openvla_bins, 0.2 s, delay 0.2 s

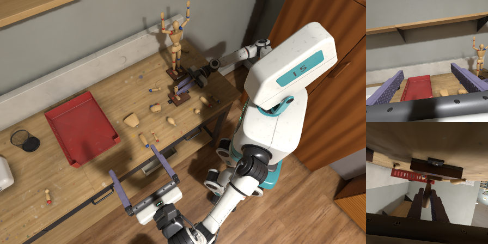R -34 -173 1187, -81 57 -11, 57 75 -33, 19. L -147 119 641, -57 -70 43, 82 -50 27, 128. Base. Camera 1040, 2 -47 -88

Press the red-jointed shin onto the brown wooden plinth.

128 128 129 129 128 128 69 128 128 128 128 128 128 255 128 128 128
